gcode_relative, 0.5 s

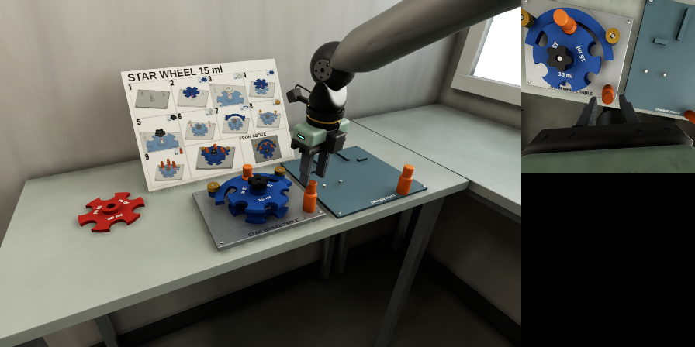R 625 -71 95, 9 -1 -100, -12 -99 0, 40. Base. Camera 336 399 422, 58 -63 -51, -73 -68 0

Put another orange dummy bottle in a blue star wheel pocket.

G91 G1 X0.1 Y-0.3 Z-24.1
